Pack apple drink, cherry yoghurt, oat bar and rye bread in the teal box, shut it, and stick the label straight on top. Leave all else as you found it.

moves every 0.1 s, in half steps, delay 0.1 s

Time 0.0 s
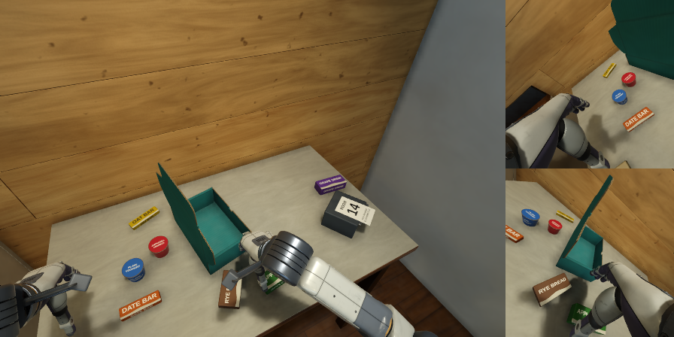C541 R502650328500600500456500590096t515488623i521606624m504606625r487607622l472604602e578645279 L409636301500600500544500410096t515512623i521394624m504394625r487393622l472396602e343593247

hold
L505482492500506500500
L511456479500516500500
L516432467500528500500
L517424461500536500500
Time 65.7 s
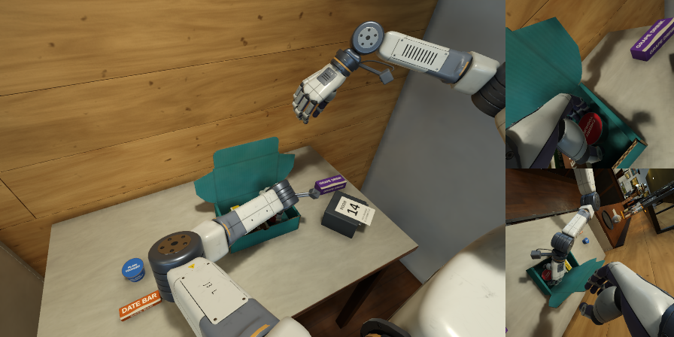C541 R542590408487595529418506443025t515527624i521567625m504567625r487568622l473569610e639558380 L521675392500600500514500401066t515494624i521413626m504413626r487413621l472411609e468611308

R500556500504482498500t500480500i500520500m500515500r500516500l499520500 L495454492502524504500
R502578501507474497500m500515500l500518499 L488440485503532507500
R502582501507468497500m500511500r500511500e493536507 L486442477505538508500
R503584499507464497500i500503500e489532507 L481444474504540509500
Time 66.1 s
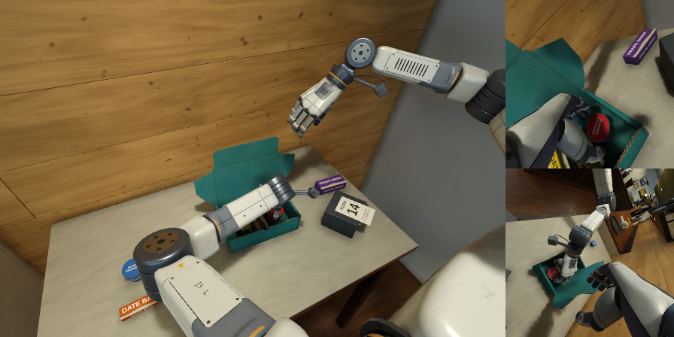C541 R542602409485594530426509433059t515509625i521585625m504582625r487582622l472588610e639563382 L520667390497600502497502400066t515494624i521413626m504413626r487413621l472411609e464606306

R501582498508464495500l500503499 L479448473504540509500
R500584500508464495500t500499500l499503499 L475454475502540508500e462450474
R502584501507466497500 L474458477503540507500e464452471
R502580501507470497500l499503499 L473460479503540507500e467452470
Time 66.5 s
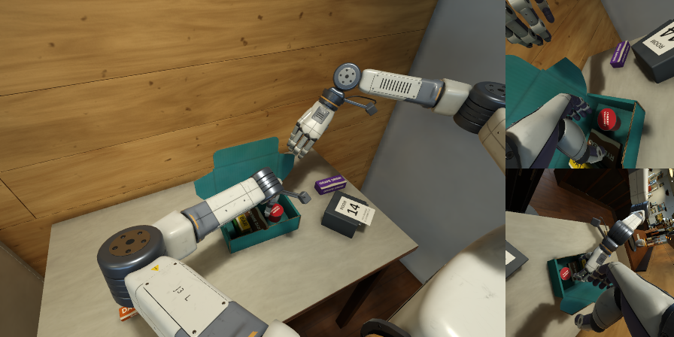C541 R542621408479593530449515416065t515507624i521587625m504587625r487587622l473586610e635572383 L514655384491599507465504406066t515494624i521413626m504413626r487413621l472411609e453594299

R502570501507478497500l499504499 L470464479505540508500
R500542500503488499500 L468466483504540509500
L466468483504540509500
R500500500500500500500l500501500 L466468486502540508500
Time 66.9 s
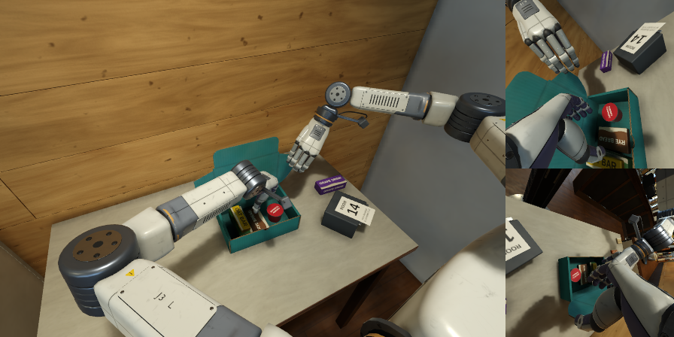C541 R542631408476592530458518411065t515507624i521587625m504587625r487587622l472589609e633577384 L509649381488598513443504418066t515494624i521413626m504413626r487413621l472411609e449588294

L463472487502540508500
L461474490504540509500
L460476489504540509500
L460478489504540509500
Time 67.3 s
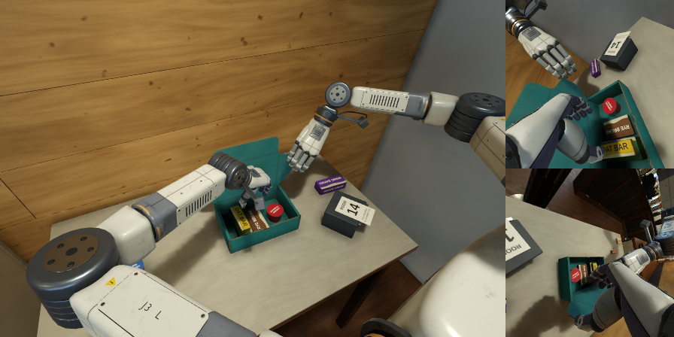C541 R542631408476592530458518411065t515506624i521587625m504587625r487587622l472590609e633577384 L501643379486597519422501437066t515494624i521413626m504413626r487413621l472411609e445582289

L459478491504540509500
L460480492504540509500
L458480493502540508500
L458482493502540508500
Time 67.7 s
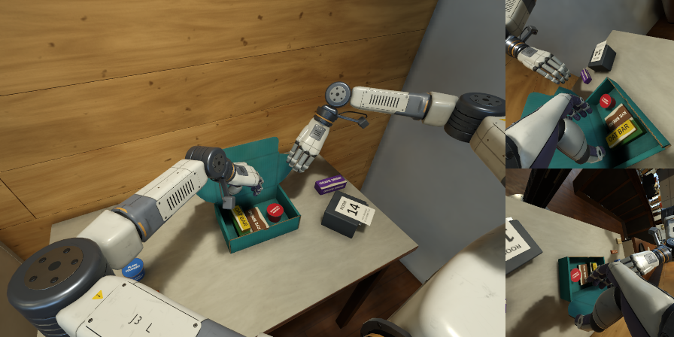C541 R542630408477592530458518411065t515506624i521587625m504587625r487587622l472590609e633577384 L493638377487596525408497461066t515494624i521413626m504413626r487413621l472411609e443582285

L453482492504540509500
L450484493504540509500e498492496
L450486493504540509500
L447486495504540509500
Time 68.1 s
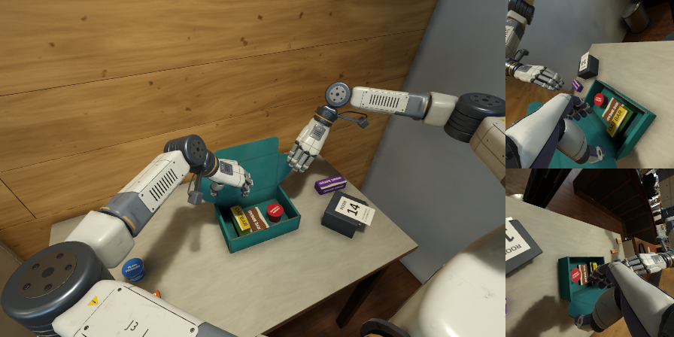C541 R542631408477592530458518411065t515506624i521587625m504587625r487587622l472590609e633577384 L483635376489595531401492488066t515494624i521413626m504413626r487413621l472411609e443582284

L443486497504540509500
L438490497504540509500
L436488498504540509500
L439490500503534507500
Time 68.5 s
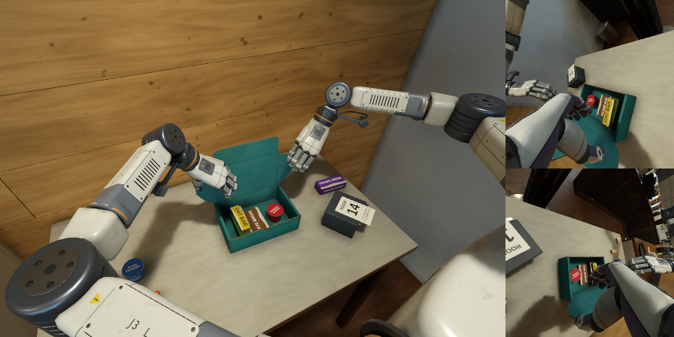C541 R542630409477592530458518411065t515506624i521587625m504587625r487587622l472590609e633577384 L470632375493593537403485520066t515494624i521413626m504413626r487413621l472411609e444582286

L446490500503528507500
L468494499
L488496500501506503500
hold
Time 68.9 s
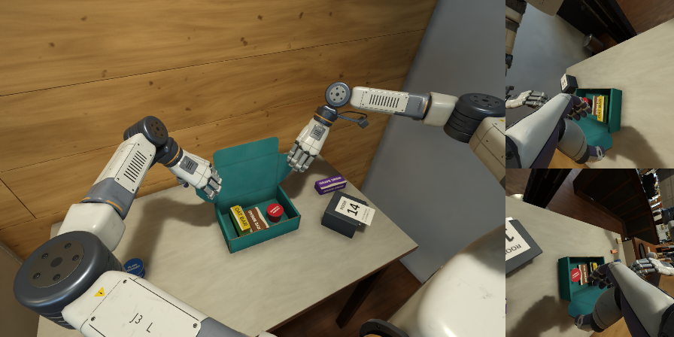C541 R542631409477592530458518411065t515506624i521587625m504587625r487587622l472590609e633577384 L463631375496592539407482532066t515494624i521413626m504413626r487413621l472411609e444582287

hold
hold
R486514522500498500500 L491516525497500501500e516496531
R474526542500496500500 L486528550
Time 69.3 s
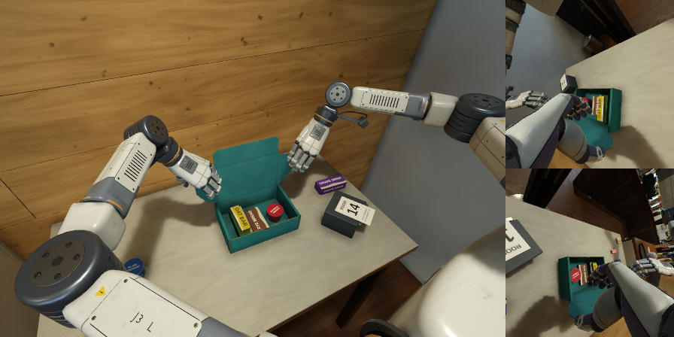C541 R541631410476592530458518411065t515507624i521587625m504587625r487587622l472590609e632578384 L462631376496592538407482532066t515494624i521413626m504413626r487413621l472411609e445581289

R460532546500498500500 L494534562497498501500
R454530533500504500500 L510532556499496502500
R454518507500510500500 L526520537502490501500
R459508486502516501500 L535510519502484501500
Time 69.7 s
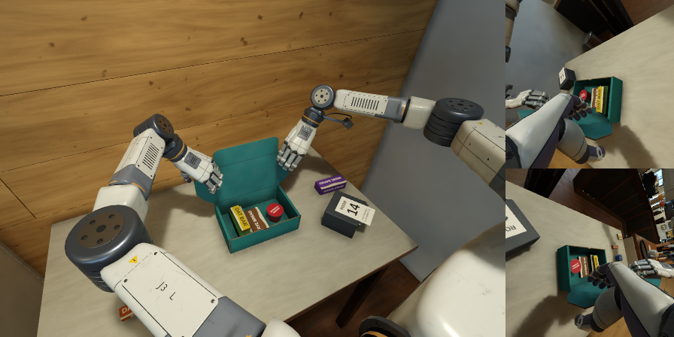C541 R533637416477593530456518412065t515507624i521587625m504587625r487587622l472590609e620581384 L463637387494593537406482530066t515494624i521413626m504413626r487413621l472411609e452583300

R472502478502526501500e503492499 L533502504500474500500
R485502479500534500500e519486500 L524500496500466500500
R492502483500540500500e526482500 L519502493500460500500
R493502481500540500500e521484501 L520502491500460500500
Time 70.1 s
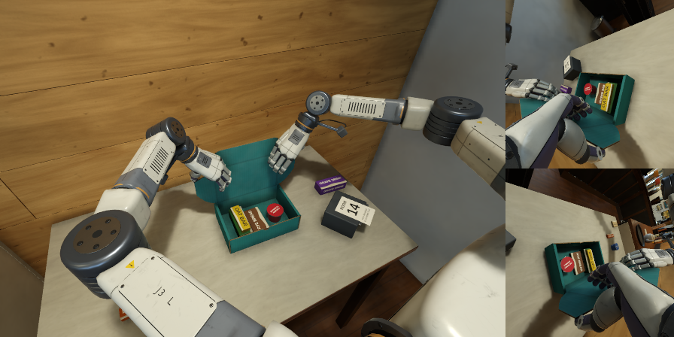C541 R529638413483593534441518422066t514506624i521587625m504587625r487587622l472590609e621580384 L468638387487593535402482512066t515494624i521413626m504413626r487413621l473411609e451583298

R492500479500540500500e519482500 L521500492502460501500t500498500
R490502475502540501500t501503500e512480500 L526502492502458501500
R484502473503542502500t502504500e503468499 L530502493502458501500r500503500l498503500
R479502473503540502500t502505500l498500500 L535502496503460502500t501492501i500502500m500502500r500505500l498505500e491482485
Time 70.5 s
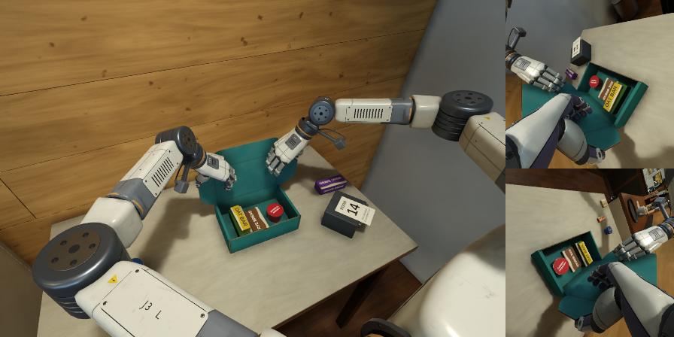C541 R527638408495592539419519445068t514504624i521587625m504587625r487587622l474589609e625574384 L473638385475592530404481479068t514496624i521413626m504413626r487414621l475413609e446582290

R476500471504540500500 L538502500505460503500t501488501i499505500m500503500e496476495
R471500470504538500500t502506501 L541500502505462503500t501486500i499505500
R471502475504532500500l498500500 L540502504503468502500i500504500m500503500r500502500l498500500
R476500478504524500500t502505501 L531500503503476502500t501493500m500503500r500503500l498502500
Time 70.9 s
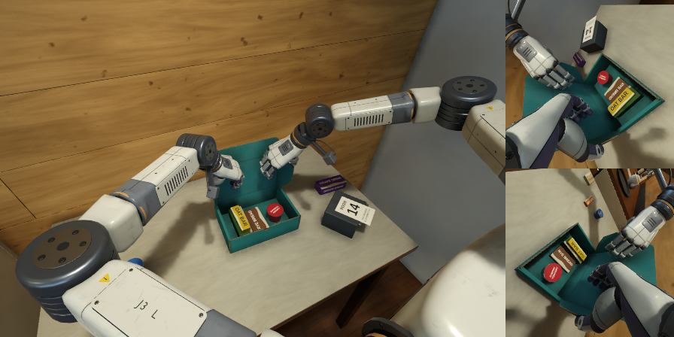C541 R523638403504591541408519466065t514506624i521587625m504587625r487587622l473589609e622568384 L479638385467591526412480457057t514488625i521418626m504416626r487418621l474417609e445578289

R498494492504516500500t503504500l498501500 L509494496503486502500t501496500i500503500m500504500r500505500l499504500
R520484503 L487484487502494501500r500505500l499504500
R532470506l498501500 L475470480t501498500m500503500r500505500l499504500
R530460497t501501500 L480460476t501506500i500495500m500496500r500492500l499494500
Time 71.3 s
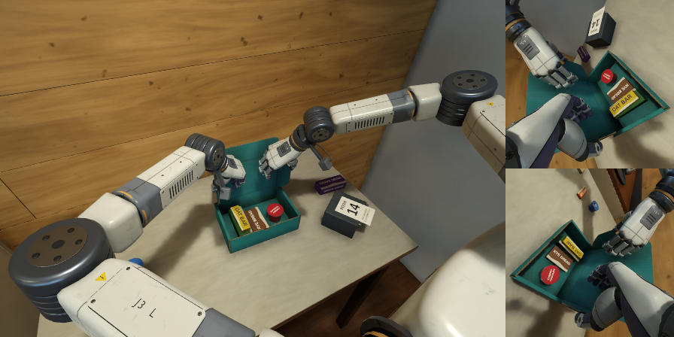C541 R524636402507590543405520475062t516509625i521587625m504587625r487587622l472590609e620565384 L480636383464590524416480449050t514485625i521421626m504419626r487423621l473421609e445576288

R528456494l501500500 L486456477t501510500i500492500m500493500r500489500l500491500
R523460493t499506500i500495500m500495500r500494500l501496500 L491458480
R521468492496506507500t498505500r500490500l501490500 L497460489503492495500t500504500
R522474490492512514500i500495500m500495500r500495500 L506460494508484491500t500493500i500505500m500507500r500507500l500505500e494480482
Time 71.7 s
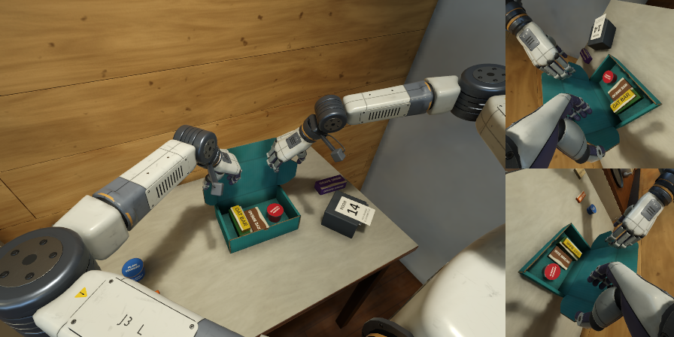C541 R529628401507590543405519475057t516512625i521585625m504584625r487584622l472587610e627561383 L477628379464590524416481449066t515494625i521414626m504413626r487413621l473413609e442573283

R528478489487518520500t499503500i500495500m500495500r500495500l500496500 L514458500513476487500t500488500i500511500m500512500r500512500l500512500
R530476490485522524500i500495500m500495500l500499500 L520458498516472486500t500489500m500512500r500512500
R531476496484524525500t500502500i500498500m500499500l500499500 L520462498517470484500t500489500i500512500m500511500r500511500l499510500
R530480505484524525500t501514498i500493499m500496499e562510487 L519466500518468483500t500491500i500506500m500506500r500505500l499504500
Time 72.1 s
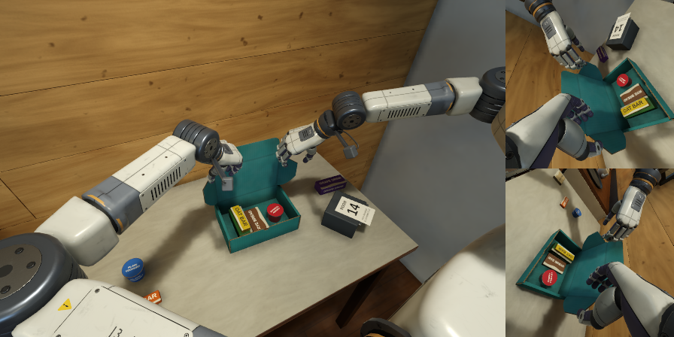C541 R535622398497594533401500489047t515516625i521578625m504578626r487578622l473580609e641562381 L481618379469591527427496431042t515482625i521425626m504426626r487426621l473425609e440570277

R528484512484522525500t500505499i500497499m500498499e561514486 L518470504516468482500t500497500i500506500m500505500r500504500l500503500
R526488519483522527500t500498500i500499500m500499500e554514484 L518470504516468482500t500497500
R527492521483524527500e550518484 L519472507517470484500t500495499i500505499m500503499l500501500
R526492523484524525500i500502501e547524485 L518476509517470484500t500498500i500501500m500500499
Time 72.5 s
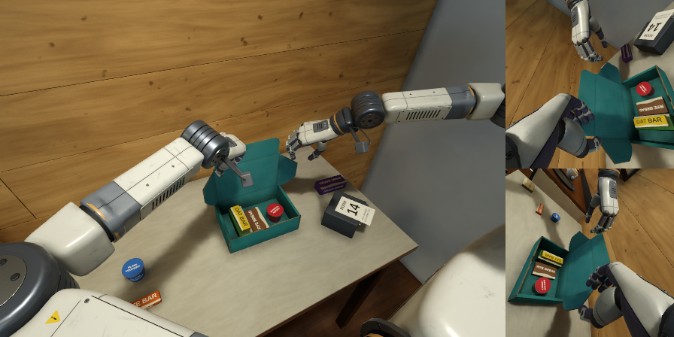C541 R540620401485596524401484504041t515520624i521576625m504577625r487577622l473579609e650564379 L484613379473591531443511419032t515477625i521430626m504431626r487430621l473428609e440569275

R523494524484524525500e542528486 L518478513518470483500
R520498524484524525500e540524485 L518482516516468482500m500499500
R519504526484524525500 L519482519518468483500
R517506525486522527500 L515486521517468484500
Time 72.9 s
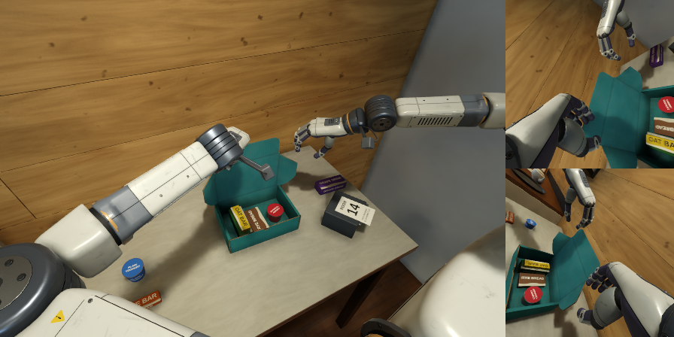C541 R544619405471594517408468524045t515517624i521577626m504577625r487577622l472579609e659569376 L488608382476590536464526411030t515476625i521431626m504431625r487430621l472428609e440571276

R516506527486522527500 L513486525518470483500
R515510526484524525500 L512488526518470483500
R511512528484524525500e513524494 L511492528518468483500e514518535
R508516526484524525500 L510494530517468484500
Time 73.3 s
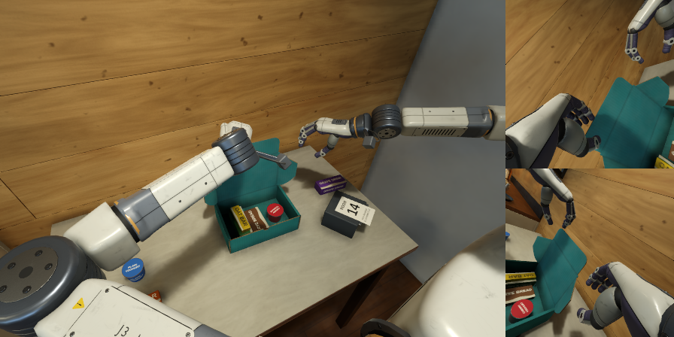C541 R547620410457589513421456542045t515517624i521577626m504577625r487577622l472579609e665576373 L491605388478588543487541410030t515476625i521431626m504431625r487430621l472428609e442576282

R503516525483524527500e512566489 L509498531517468484500
R502520527481524526500e508584486 L509498534518470483500
R499522528484524525500e501578487 L512502538518470483500
R492522524484524525500e495582485 L512504541517470484500
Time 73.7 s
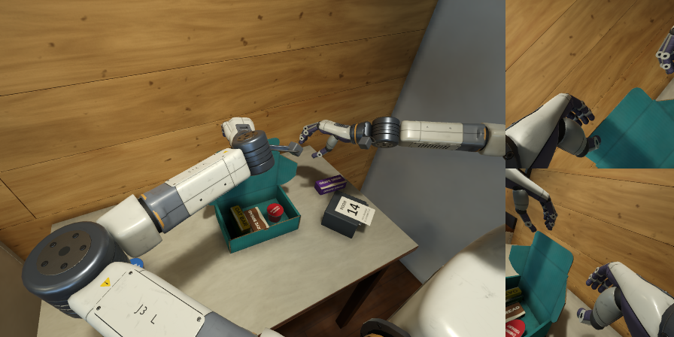C541 R546624416442580511441448562045t515517624i521577626m504577625r487577622l472579609e667591370 L493605395479584549516553416030t515476625i521431626m504431625r487430621l472428609e447582292

R487524520484524525500e486584484 L511506542513474487500
R485526521484524525500 L512508541511480490500
R478526520484524525500 L508504526506488494500
R474526515484524525500 L504502509
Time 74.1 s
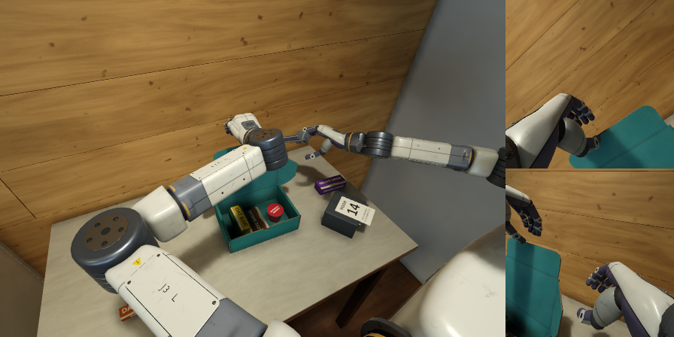C541 R543628421430570513462448576045t515517624i521577626m504577625r487577622l472579609e663608367 L495606403477582552532557424030t515476625i521431626m504431625r487430621l472428609e453586301

R472524506486522522500
R473518498489518517500
R482510496494510510500
R494504499498504503500
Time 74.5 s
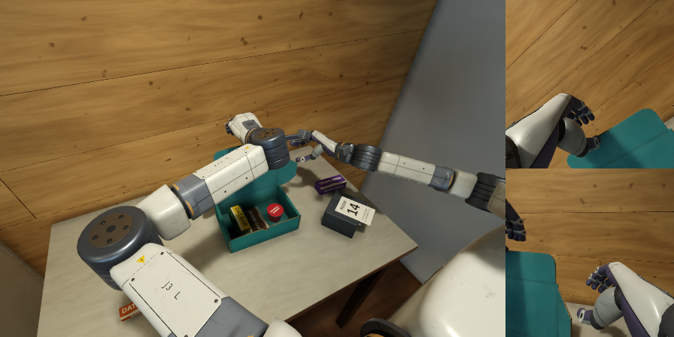C541 R538632421424563517478450584045t515517624i521577626m504577625r487577622l472579609e658621363 L495606403477582552532557424030t515476625i521431626m504431625r487430621l472428609e453586301

hold
hold
hold
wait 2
R497500501
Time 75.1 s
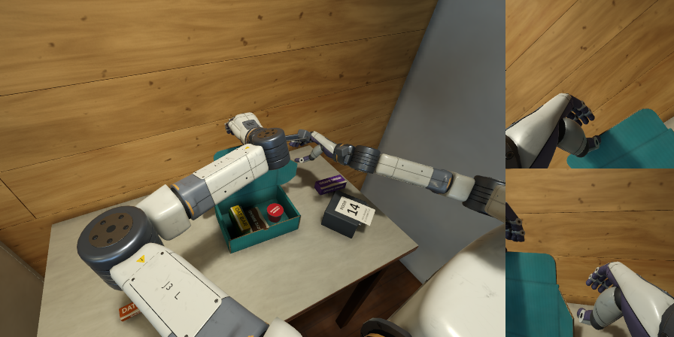C541 R538632421424562517479450584045t515517624i521577626m504577625r487577622l472579609e657623362 L495606403477582552532557424030t515476625i521431626m504431625r487430621l472428609e453586301

hold
hold
hold
L502518497
L503536495503500499500t500495500i500505500m500504501r500505500l500505500
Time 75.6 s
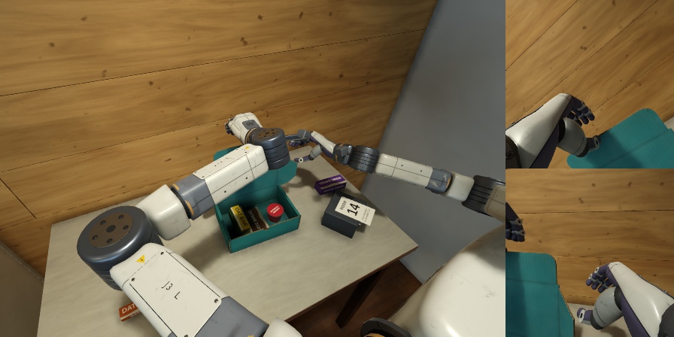C541 R537632421424562517479450584045t515517624i521577626m504577625r487577622l472579609e656623362 L495606403477582552532557424030t515476625i521431626m504431625r487430621l472428609e453586301

L501542494
L500534496t500498499i500502499m500499500
L501520498t500493498i500504499m500502499
Lt500499500i501500500
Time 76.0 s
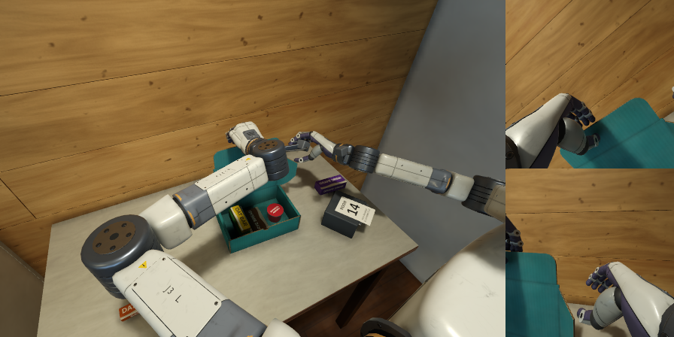C541 R537632421424562517479450584045t515517624i521577626m504577625r487577622l472579609e656623362 L495613402478582553532558425022t515472625i521436626m504434626r487435621l472432609e453590300

Lm500503500
L500500500t500498501i500504500m500504500r500505500l500506500
Lt500496500m500504500
Lt500495500i500505500m500505500l500506500
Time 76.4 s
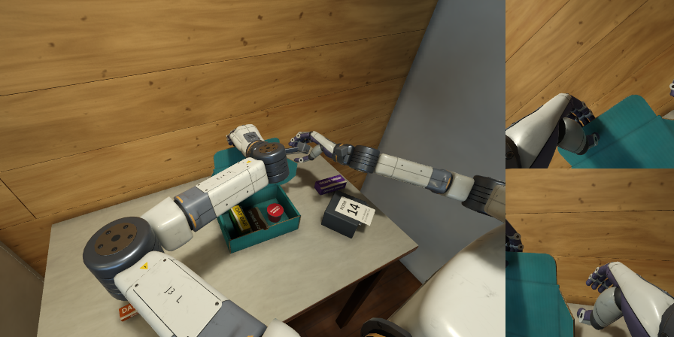C541 R537632421424562517479450584045t515517624i521577626m504577625r487577622l472579609e656623362 L496614402478582553532558425019t515470625i521437625m504436625r487436621l472434609e453591300

Lt500495500i500505500m500505500r500505500l500506500
Lt500496500i500504500m500505500r500505500l500506500
Lt500495500i500505500m500505500r500505500l500502500
Lt500500499i500505500m500505500r500505500l501500499
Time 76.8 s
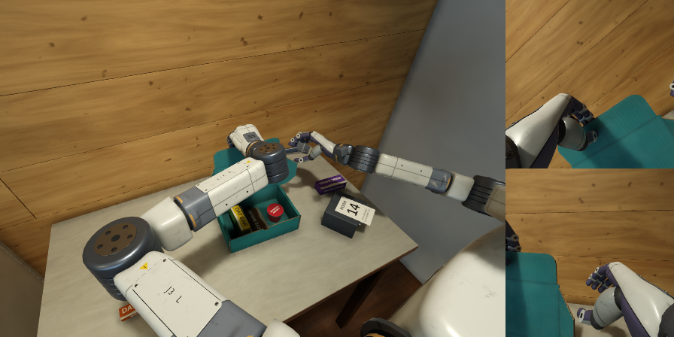C541 R537632421424562517479450584045t515517624i521577626m504577625r487577622l472579609e656623362 L496614402477582553532558425007t515465625i521444625m504443625r487443622l472441610e453591300

R500500500 Li500505500m500505500r501500500
Lt500498499i500501500m500502500r501501500l500501500
Lt501488497i499504498m500501499r500501499l499500500
Lt502480494i499507496m500502498r500502499
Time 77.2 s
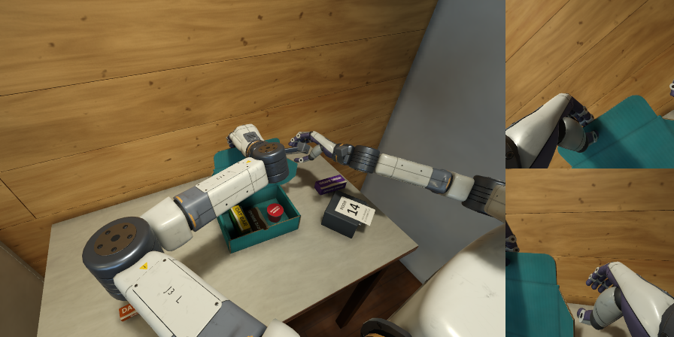C541 R537632421424562517479450584045t515517624i521577626m504577625r487577622l472579609e656623362 L496614402478582553532558425004t515466624i521446626m504447625r488445622l473441609e453591300

Lt502476491i499510495m500504497r500503499l501502499
L501500498502500501500t502478492
L506504483510500504500
L515508465517500506500t502480492i499510496r501504498l501502500
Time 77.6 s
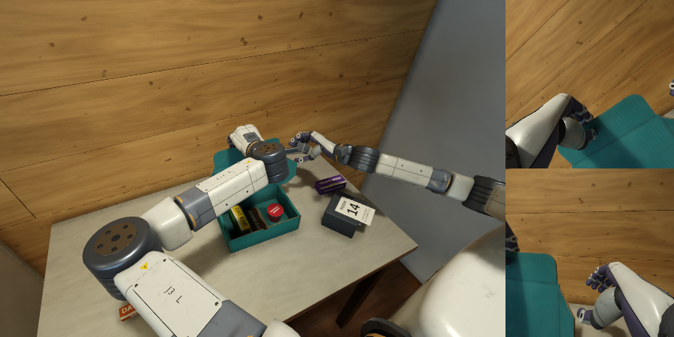C541 R537632421424562517479450584045t515517624i521577626m504577625r487577622l472579609e656623362 L496614402477581553531558425000t515462624i521447625m504446625r487445622l473441609e453592299

L517516457524500510500m501505497e494532480
L516524458530498512500e497536482
L515534465534498514500
L512542470535500515500
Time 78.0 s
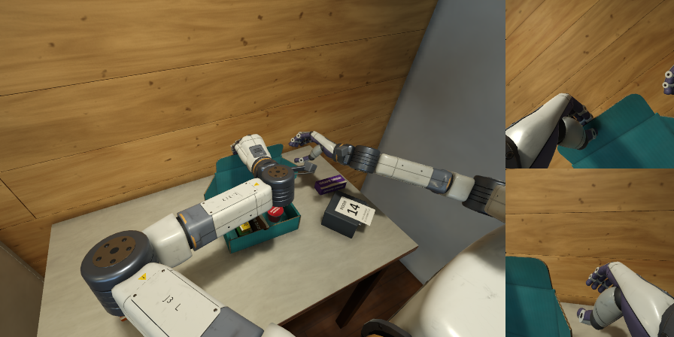C541 R538632421424562517479450584045t515517624i521577626m504577625r487577622l472579609e656623362 L499615395472571565527571435000t515461624i520447625m504446625r488445622l473440609e452596296

L509552477535500515500
L506560483533500511500t502481492m500505498r500503499l500502499
L503560492527500510500e516546493
L502552497519500507500t502487495i500510496m500505498r500502499e514532500
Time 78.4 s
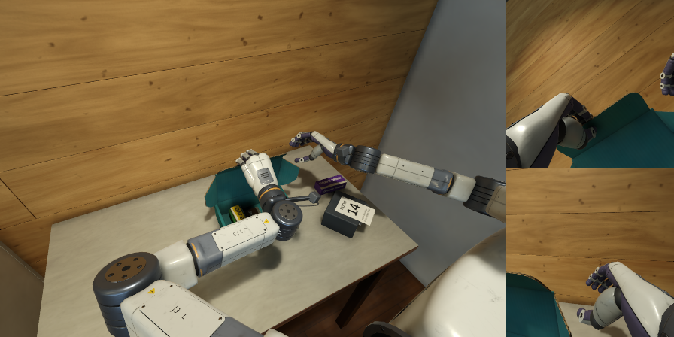C541 R538632421424562517479450584045t515517624i521577626m504577625r487577622l472579609e656623362 L501620389466548580519588455000t515458623i520446625m504445625r488444622l473441609e454606293

L502538497511500505500t500496499i500503499m500502500r500501500l500499501
L503530495506500501500t500501500i500499500m500499500r500498500l500497501
L502524497t500502499i500497500m500496500r500495500l500495501
L502524497500500500500t500504500i500495500m500495500l500494500
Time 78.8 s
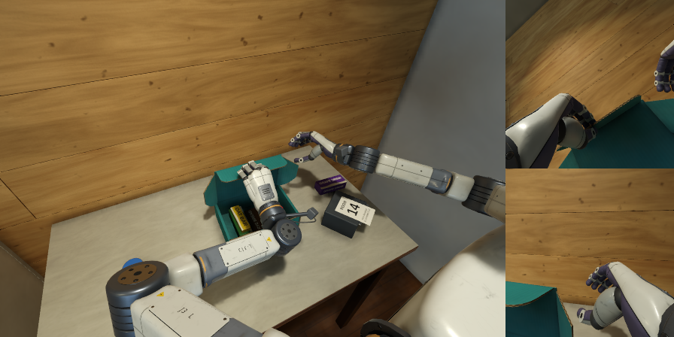C541 R537632421424562517479450584045t515517624i521577626m504577625r487577622l472579609e656623362 L502627388464538585515593466001t515460624i520444626m504444625r488444622l473440610e456612293

L501524498t500512501i500489500m500491500r500490500l500493500
L501526498i500490499m500491500r500495500l500494499
L500528500496500500500i500492499m500492500r500494500
L499528502494500499500m500496499r500497500
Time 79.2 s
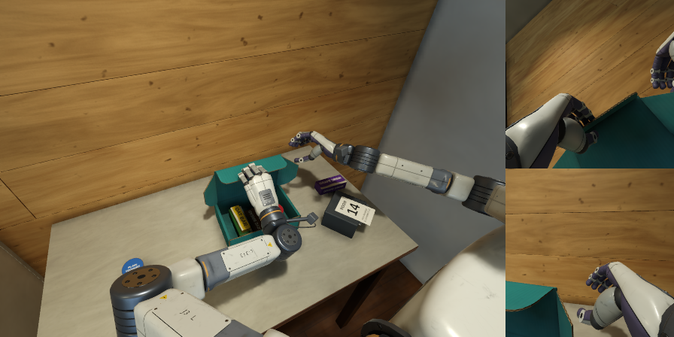C541 R537632421424562517479450584045t515517624i521577626m504577625r487577622l472579609e656623362 L502630387464537586515593466021t515469624i520433626m504433625r488434622l473433610e456613292

L497532505490500496500t500502500i501499499
L496536507487500494500i501502499m500501499e503502502
L494538513484500492500i501504499m500503500r500502499e502498504
L492536516479500492500i500505500m500506500e501496506
